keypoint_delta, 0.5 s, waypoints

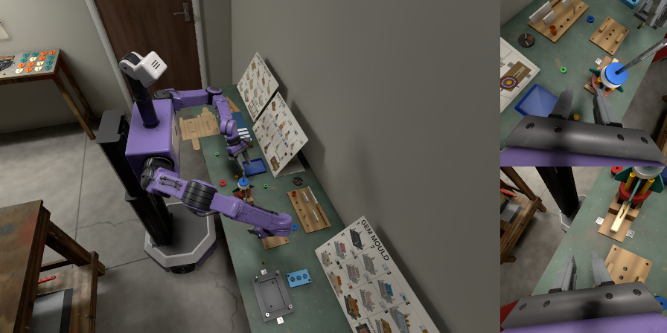R 55 1047 504, -46 83 33, 59 0 81, 31. L 15 1007 822, 40 81 -43, -73 0 -69, 38. Base. Camera 1171, 3 78 63, 100 -4 0

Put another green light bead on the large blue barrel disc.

R500500500 L565580500516501509505501519 B500500500
